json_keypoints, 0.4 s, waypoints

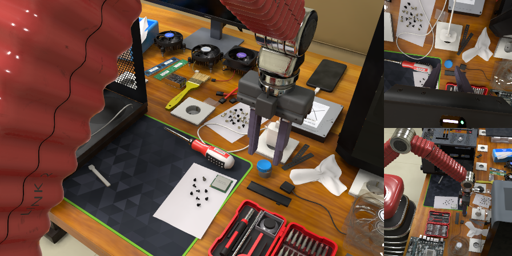R 625 -19 66, 0 -1 -100, 0 -100 1, 44. Camera 94 -209 600, 62 44 -65, 57 -82 -1
{"arm": {"points": [625.5, -18.0, 185.7, 625.2, 13.3, 65.5, 625.3, -50.6, 65.9]}}

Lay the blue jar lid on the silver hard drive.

{"arm": {"points": [630.7, -17.8, 157.1, 630.0, 13.5, 36.9, 630.7, -50.4, 37.2]}}
